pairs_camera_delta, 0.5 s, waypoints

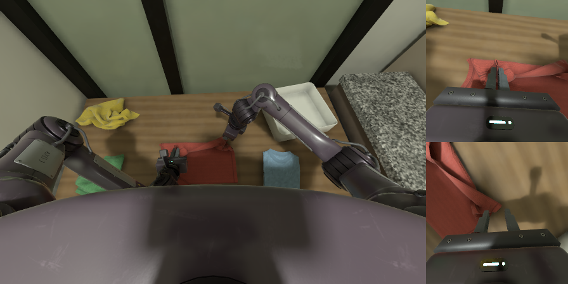R 64 -38 748, -19 29 94, 41 -85 34, 35. L -158 41 734, -4 -49 87, 100 -4 2, 5. Base. Head 0 64. Camera 725, 0 -43 -90

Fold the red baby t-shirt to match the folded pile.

R: position x=-4 y=-4 z=+7 rotation rx=-3.2 ry=+0.2 rz=-15.5 | L: position x=+0 y=+0 z=+0 grip=+2 | base forward=+0 left=+0 turn_left=+0.0
